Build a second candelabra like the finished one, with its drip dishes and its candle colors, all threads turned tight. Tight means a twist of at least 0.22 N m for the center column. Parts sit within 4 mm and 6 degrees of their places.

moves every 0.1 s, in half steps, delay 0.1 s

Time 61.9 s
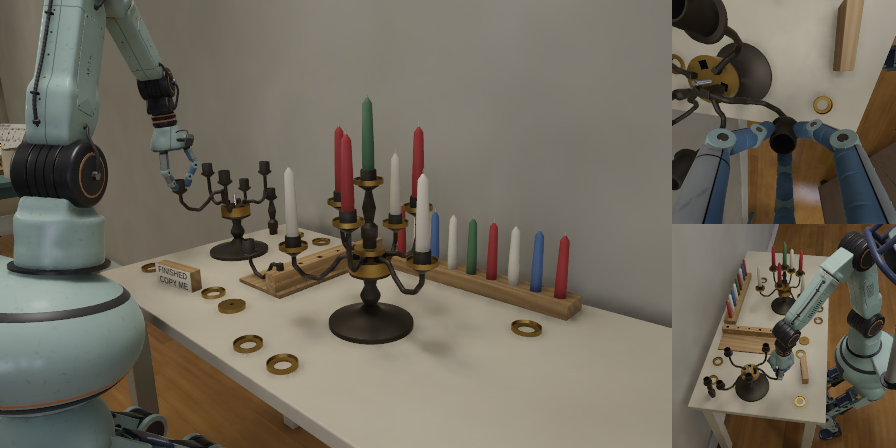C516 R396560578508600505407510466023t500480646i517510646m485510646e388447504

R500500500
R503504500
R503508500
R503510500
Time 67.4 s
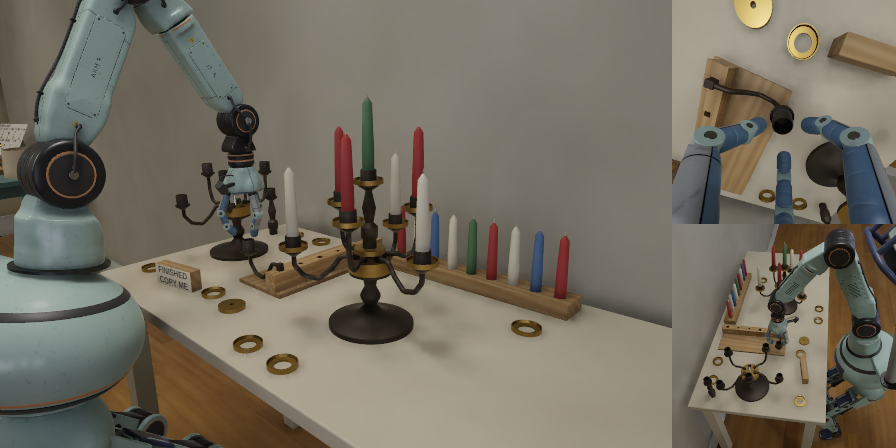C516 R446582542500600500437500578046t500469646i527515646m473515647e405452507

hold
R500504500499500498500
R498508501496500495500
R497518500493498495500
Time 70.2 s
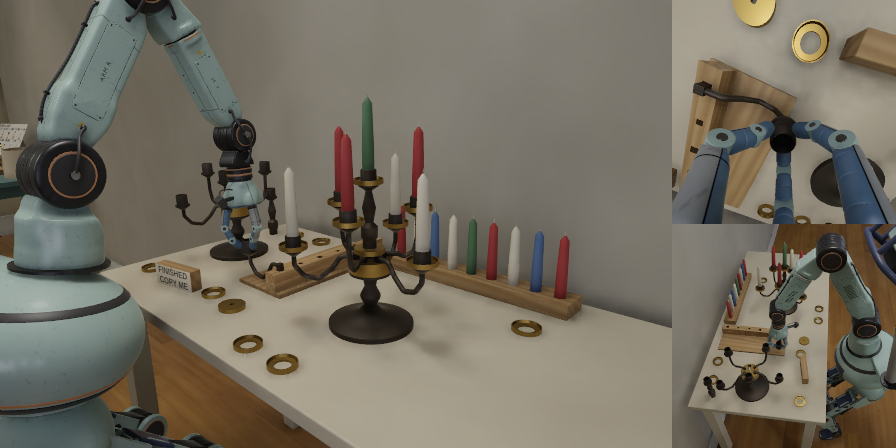C516 R446590542505600495437507578024t500479646i516510646m483509647e408455513

R500482500m514493493
R498468501t500511496i488493494
R498456504t500513495i486493493m516492492
R498460504t500515494i485492492m517491491
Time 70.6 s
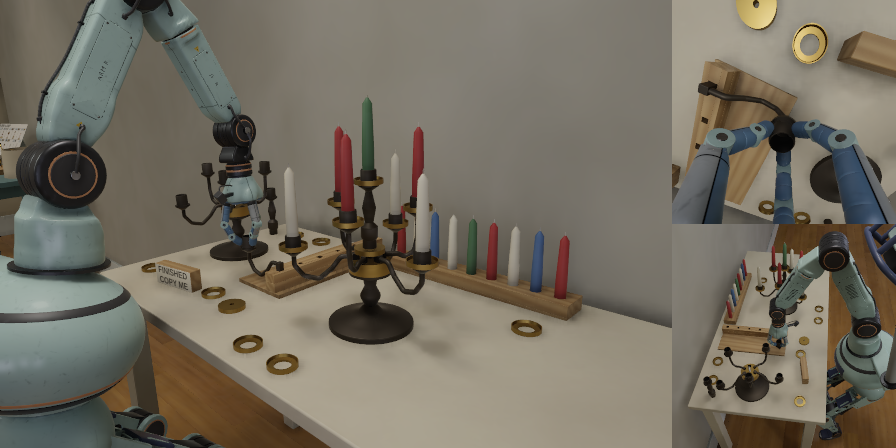C516 R446585542505600495437507577024t500478647i516509646m483509647e405452509

R498474501t500515493i484492491m518491490
R500486500t500510495i489495494m512493493
R502492499t500511495i488494494m513492493
Rt500512494i486493493m515491492
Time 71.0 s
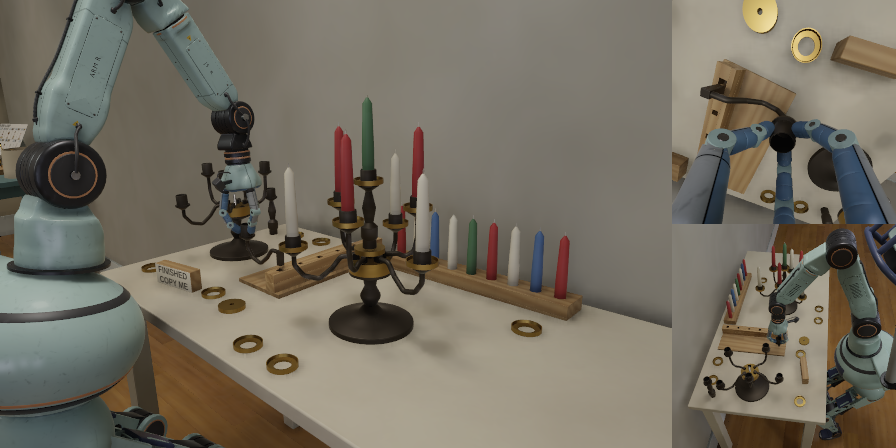C516 R446580542505600495437507577023t500479647i517509646m484510646e403451507

Rt500514494i484492492m516490491
Rt500514493i483492491m517490490
R500494500
R500486500499502498500
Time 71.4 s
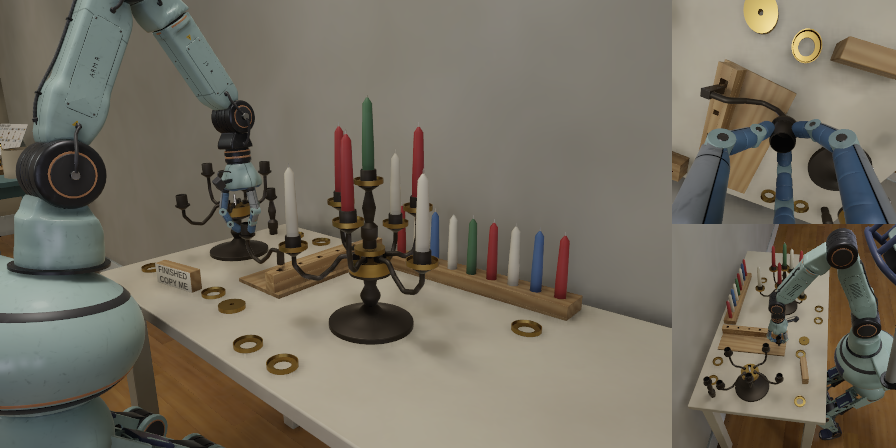C516 R446580542505600495437507577023t500479646i517509646m484510646e403451507

R500476500499510498500
R500466500500518500500
R504458502503530500500
R509456505503542500500
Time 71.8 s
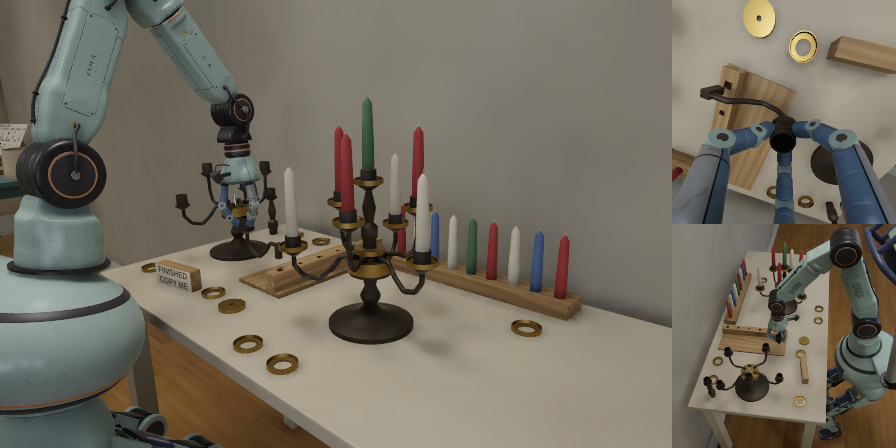C516 R446574542505600495445507583023t500479646i517509646m484510646e399449503

R517462509503554500500
R527470514503560500500i483493492m516489491
R537478517502562499500
R543484522502560499500
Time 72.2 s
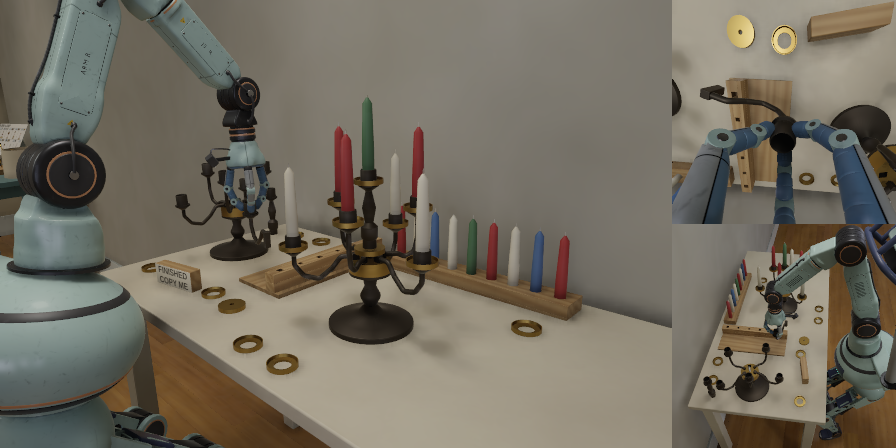C516 R450567544502600496483504598023t500479646i517509646m484510646e400449503

R547486524503562500500
R547488524503562500500
R547488524503560500500
R544488523503560500500
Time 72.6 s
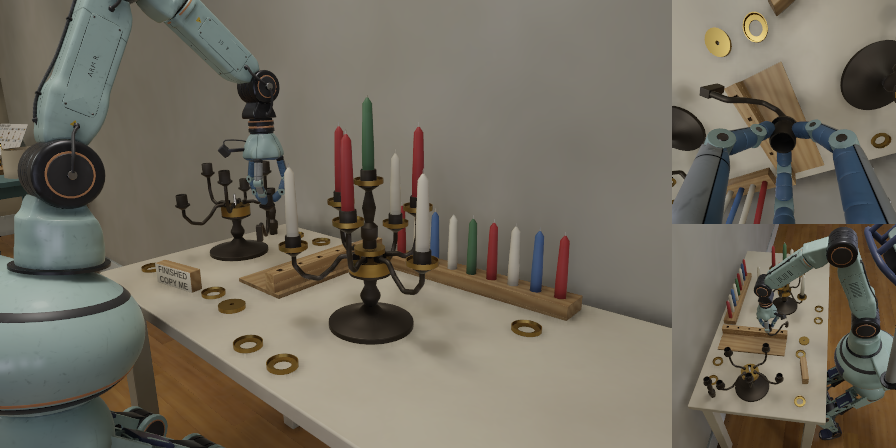C516 R460564550500600497529503596023t500479646i517510646m484510646e406452507

R544488523500562500500
R547488524500562500500
R547488524501560502500
R543486525501562502500
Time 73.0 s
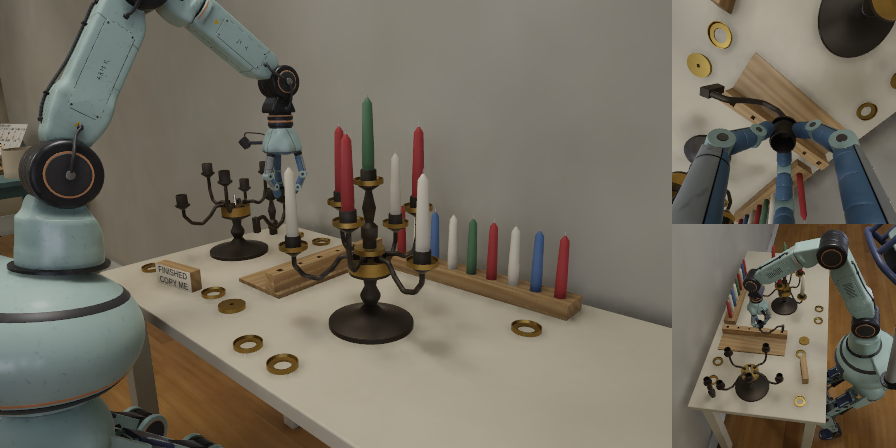C516 R470561555498600498569503572023t500480646i516510646m484510646e413456511

R531488526501562502500
R518488526500562500500
R500488528500560500500
R484488531501560502500
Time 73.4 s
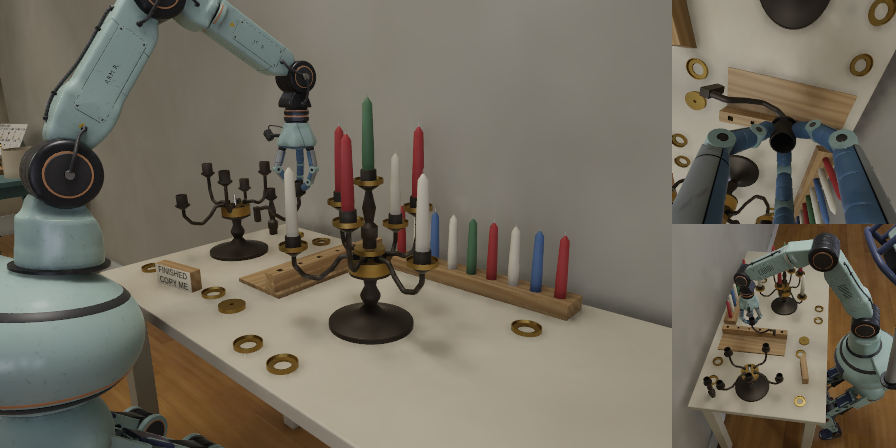C516 R476559561497600500594503533023t500480646i516510646m484510646e416459513

R471488534500562503500
R463488534500562503500
R462488536500562503500
R462488533498560504500t501514493i483494492m517490490
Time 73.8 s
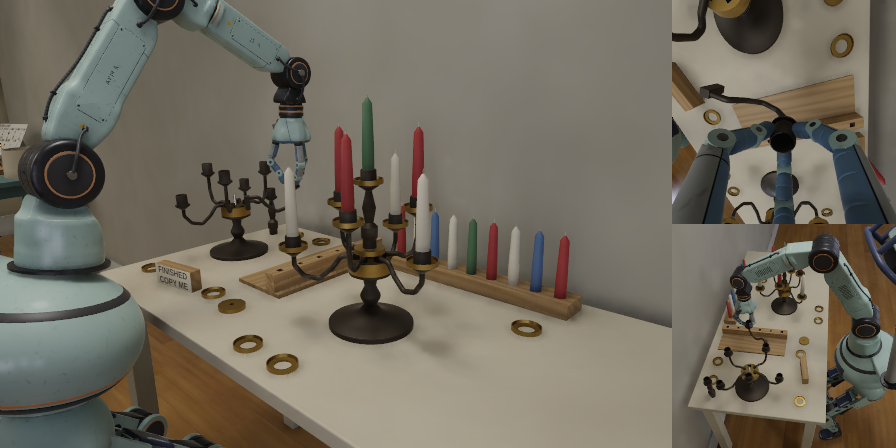C516 R469556568495600501599505488023t500480646i516510646m484510646e413458515

R462490533499558506500
R464494532501554504500
R472504525500544503500
R478512517498534504500
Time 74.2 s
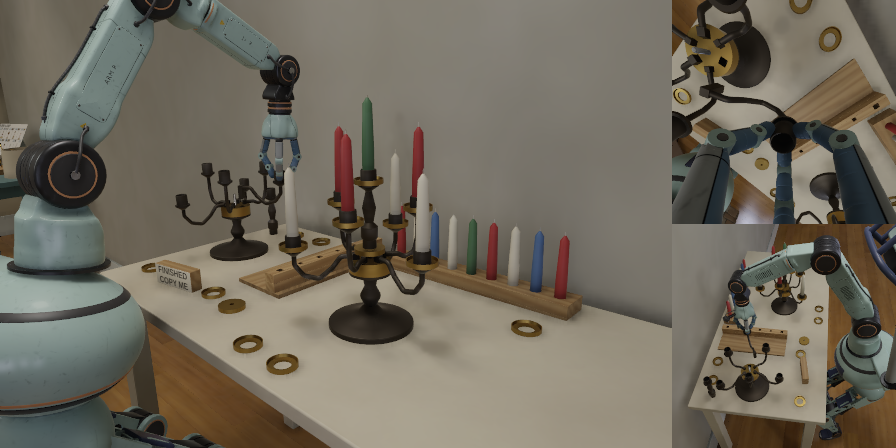C516 R461555575493600503585507448023t500480646i516510646m484510646e411458516

R487518510500522503500
R494520505500510500500
R498516501
R500512500501500502500
